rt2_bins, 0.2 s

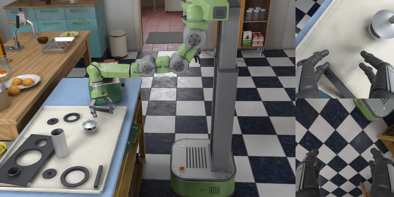R 65 -597 724, 0 0 -100, 69 72 0, 126, tips 18 -74 147, 18 74 147, -18 74 147, -18 -74 147. L 598 297 811, -16 39 -91, 86 51 6, 80, tips 18 47 147, 18 -48 147, -18 -49 147, -18 48 147. Base. Camera 142 1792 1756, 11 -86 -49, -99 -10 -5

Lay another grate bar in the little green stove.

0 128 128 128 128 128 128 0 128 128 128 128 128 128 128 128 128 128 128 128 137 132 128 128 128 128 94 128 128 128 128 128 128 128 129 128 128 128 128 128 128 128
